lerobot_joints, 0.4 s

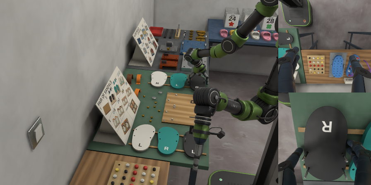R joints 37 22 43 -27 -95 -40, 389 -511 22, 0 0 -100, 99 13 0, 117, tips 0 -68 146, 12 67 147, -12 67 147. L joints 35 2 120 -30 -93 -139, 387 498 312, 0 0 -100, 8 100 0, 126, tips 0 75 145, 12 -74 147, -12 -74 147. Torso joints 816. Base. Camera 449 1327 1139, 17 -81 -56, -98 -20 0
{"right_j1.pos": 36.6, "right_j2.pos": 22.2, "right_j3.pos": 42.8, "right_j4.pos": -26.7, "right_j5.pos": -95.5, "right_j6.pos": -39.6, "right_grip.pos": 93, "right_thumb_x.pos": 0.0, "right_thumb_y.pos": -67.5, "right_thumb_z.pos": 145.7, "right_index_x.pos": 11.5, "right_index_y.pos": 66.5, "right_index_z.pos": 147.1, "right_middle_x.pos": -11.5, "right_middle_y.pos": 66.6, "right_middle_z.pos": 147.1, "left_j1.pos": 34.6, "left_j2.pos": 2.4, "left_j3.pos": 119.7, "left_j4.pos": -30.0, "left_j5.pos": -93.4, "left_j6.pos": -139.1, "left_grip.pos": 100, "left_thumb_x.pos": 0.0, "left_thumb_y.pos": 75.2, "left_thumb_z.pos": 145.4, "left_index_x.pos": 11.5, "left_index_y.pos": -74.1, "left_index_z.pos": 146.5, "left_middle_x.pos": -11.5, "left_middle_y.pos": -74.1, "left_middle_z.pos": 146.5, "t1.pos": 816.3, "forward.pos": 0.0, "left.pos": 0.0, "turn_left.pos": 0.0}

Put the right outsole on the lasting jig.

{"right_j1.pos": 36.6, "right_j2.pos": 22.2, "right_j3.pos": 42.8, "right_j4.pos": -26.7, "right_j5.pos": -95.5, "right_j6.pos": -39.6, "right_grip.pos": 72, "right_thumb_x.pos": 0.0, "right_thumb_y.pos": -47.4, "right_thumb_z.pos": 147.0, "right_index_x.pos": 11.5, "right_index_y.pos": 52.5, "right_index_z.pos": 148.4, "right_middle_x.pos": -11.5, "right_middle_y.pos": 52.1, "right_middle_z.pos": 148.4, "left_j1.pos": 34.7, "left_j2.pos": 2.4, "left_j3.pos": 119.7, "left_j4.pos": -30.0, "left_j5.pos": -93.4, "left_j6.pos": -139.1, "left_grip.pos": 100, "left_thumb_x.pos": 0.0, "left_thumb_y.pos": 75.2, "left_thumb_z.pos": 145.4, "left_index_x.pos": 11.5, "left_index_y.pos": -74.1, "left_index_z.pos": 146.5, "left_middle_x.pos": -11.5, "left_middle_y.pos": -74.1, "left_middle_z.pos": 146.5, "t1.pos": 816.3, "forward.pos": 0.0, "left.pos": 0.0, "turn_left.pos": 0.0}
